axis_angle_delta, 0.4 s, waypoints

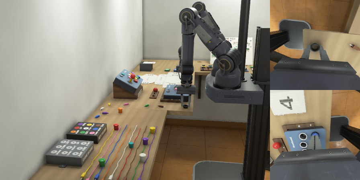R 327 -219 78, 0 0 -100, -100 0 0, 2. L 298 129 23, 0 0 -100, 100 0 0, 32. Base. Camera 246 1953 640, 19 -94 -28, -98 -19 -2

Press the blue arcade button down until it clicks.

right position: 0.0 0.0 -0.7; rotation: -0.15 -0.98 -0.11 0.1; gripper: 0.0
left position: 0.0 0.0 0.0; gripper: 0.0
base: 0.0 0.0 0.0
